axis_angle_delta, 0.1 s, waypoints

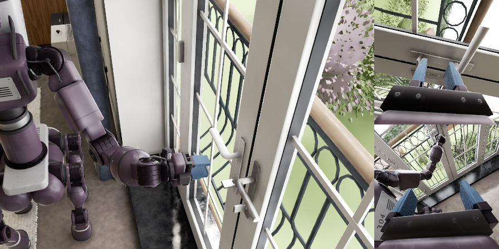R 469 -112 1178, 24 93 -28, 92 -30 -24, 94. L 692 658 1033, 0 99 -11, 0 11 99, 40. Camera 1401 382 1862, -72 22 -66, 27 96 2

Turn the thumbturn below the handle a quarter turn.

right position: 0.0 0.0 0.0; rotation: 0.48 -0.87 -0.13 0.4
left position: 3.4 3.3 -4.8; rotation: 0.98 -0.03 -0.18 3.2
